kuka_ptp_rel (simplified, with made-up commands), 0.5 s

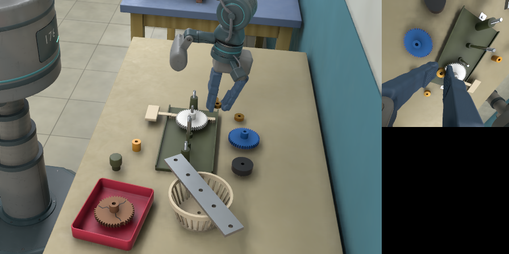R joints 15 61 79 -5 46 -112, 625 -176 91, -12 -3 -99, -98 -18 12, 17. Torso joints 256. Camera 656 -1173 771, -7 80 -60, 99 12 5

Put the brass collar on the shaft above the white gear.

PTP_REL {A1 -0.14, A2 -4.25, A3 12.93, A4 -0.74, A5 -8.80, A6 2.60}
GRIP(0.0)
